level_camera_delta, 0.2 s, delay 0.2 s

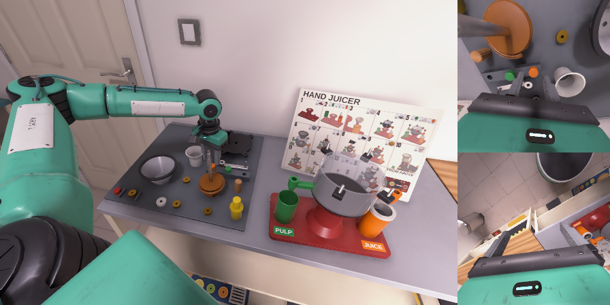R 495 186 -66, 0 100 0, -81 0 59, 110. L -62 486 545, 0 100 0, -83 0 56, 42. Base. Head 36 40. Camera 566, 0 64 76, 100 0 0

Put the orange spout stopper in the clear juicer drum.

R500500500 L502502500500500500500 B500500500 E500500
